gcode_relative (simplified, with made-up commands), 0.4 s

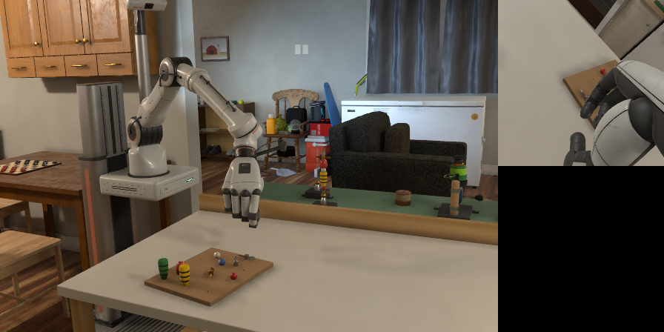R 739 -354 69, 2 3 -100, 40 -92 -2, 13, tips 25 42 155, 24 91 156, 9 61 105, -14 57 94, -31 56 84. Base. Camera 1397 -1550 535, -48 85 -21, 88 48 -3

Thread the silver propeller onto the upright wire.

G91 G1 X16.1 Y-88.1 Z-22.7 A-1.0 B2.2 C0.7 S13.6
